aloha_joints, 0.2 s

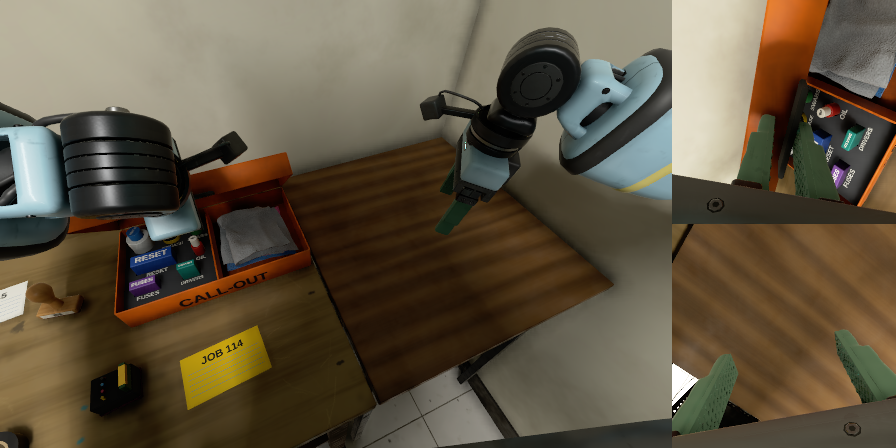R joints 103 47 -65 107 87 -97 -10, 508 -214 969, 7 16 -98, 92 -39 0, 80. L joints 124 39 -93 125 53 -98 10, 529 179 1007, 66 21 -72, -69 -21 -69, 17. Torso joints 402. Base. Head -6 49. Camera 193 -8 1304, 66 -7 -75, -10 -100 0
[2.160, 0.685, -1.618, 2.184, 0.917, -1.712, 0.179, 0.15, 1.799, 0.821, -1.129, 1.862, 1.511, -1.695, -0.173, 0.73, 0.402, 0.000, 0.000, 0.000, -0.099, 0.850]

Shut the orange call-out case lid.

[2.153, 0.685, -1.627, 2.205, 0.894, -1.718, 0.196, 0.15, 1.799, 0.821, -1.129, 1.862, 1.511, -1.695, -0.173, 0.73, 0.402, 0.000, 0.000, 0.000, -0.100, 0.849]
